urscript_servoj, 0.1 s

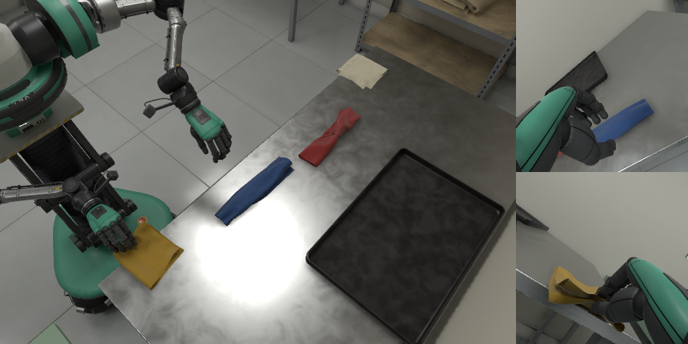R joints -2 15 -47 106 -74 -50 83, 450 -20 31, 71 -1 -70, 70 -1 71, 0, tips 14 38 126, 20 51 126, 4 52 127, -13 47 121, -27 48 109. L joints 33 81 -39 129 40 -55 57, 475 280 166, 17 -2 -98, -98 1 -17, 33, tips 15 -23 124, 21 -71 125, 4 -71 125, -13 -71 122, -28 -73 110. Torso joints 291. Base. Camera 1024 -128 1042, -39 42 -82, 74 67 0
servoj([-0.0356, 0.2665, -0.8241, 1.8450, -1.2966, -0.8726, 1.4505]) # right
rq_move(255) # right
set_thumb([0.014, 0.038, 0.126]) # right
set_index([0.020, 0.051, 0.126]) # right
set_middle([0.004, 0.052, 0.127]) # right
set_ring([-0.013, 0.047, 0.121]) # right
set_little([-0.027, 0.048, 0.109]) # right
servoj([0.5707, 1.4101, -0.6876, 2.2451, 0.6897, -0.9562, 0.9928]) # left
rq_move(168) # left
set_thumb([0.015, -0.023, 0.124]) # left
set_index([0.021, -0.071, 0.125]) # left
set_middle([0.004, -0.071, 0.125]) # left
set_ring([-0.013, -0.071, 0.122]) # left
set_little([-0.028, -0.073, 0.110]) # left
set_torso([0.291])
set_base([0.000, 0.000, 0.0000])

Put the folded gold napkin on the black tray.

servoj([-0.0334, 0.2619, -0.8135, 1.8830, -1.2499, -0.8762, 1.3817]) # right
set_thumb([0.019, 0.072, 0.110]) # right
set_index([0.019, 0.032, 0.118]) # right
set_middle([0.005, 0.041, 0.121]) # right
set_base([0.000, 0.000, -0.0001])
